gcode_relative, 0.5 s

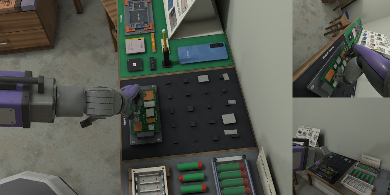R 623 -20 36, 43 -20 -88, 21 97 -12, 13, tips 18 27 104, 16 74 110, 6 36 86, -8 31 78, -18 32 70. Base. Camera 553 -608 908, 10 58 -81, 95 -30 -10

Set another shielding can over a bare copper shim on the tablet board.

G91 G1 X78.4 Y21.2 Z3.4 A2.4 B-4.4 C0.2 S10.5
M100 (index) 1.2 -6.7 -4.3
